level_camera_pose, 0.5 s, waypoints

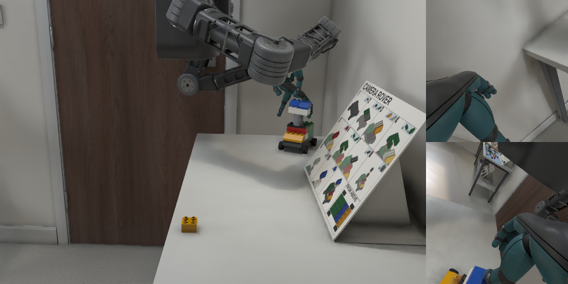R 246 263 1450, -1 100 0, -88 0 47, 40, tips 15 19 124, 24 74 125, 6 75 125, -10 40 65. L 332 408 1757, 1 100 0, -98 1 18, 96, tips 15 12 123, 21 -106 124, 4 -106 125, -13 -107 122. Base. Camera 449, 0 29 96, 100 -1 0
R561566613499600500412500547040t500500500i500500500m500500500r500500500 L583602689501600500402501518096t500500500i500500500m500500500r500500500 B500500500

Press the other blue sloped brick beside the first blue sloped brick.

R561570612499600500412500547046t500497500i500503500m500502501r500500502
